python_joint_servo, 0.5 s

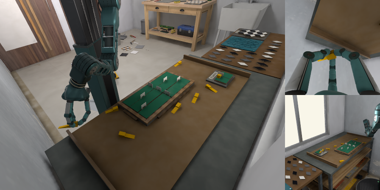R joints 78 36 87 -39 -110 -64, 125 -563 120, 5 -55 -83, 92 -30 25, 16, tips 0 -16 152, 11 7 151, -16 9 153. Torso joints 635. Base. Camera 521 -842 563, -26 72 -64, 96 28 -7
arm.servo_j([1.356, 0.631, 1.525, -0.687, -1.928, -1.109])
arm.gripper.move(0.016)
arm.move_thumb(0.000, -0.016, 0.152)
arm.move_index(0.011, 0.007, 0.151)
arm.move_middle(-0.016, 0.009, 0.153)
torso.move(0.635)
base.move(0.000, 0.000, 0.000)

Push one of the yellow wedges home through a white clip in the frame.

arm.servo_j([1.319, 0.746, 1.334, -0.248, -1.955, -0.335])
arm.gripper.move(0.001)
arm.move_thumb(0.000, -0.005, 0.148)
arm.move_index(0.001, 0.002, 0.146)
arm.move_middle(0.000, 0.001, 0.144)
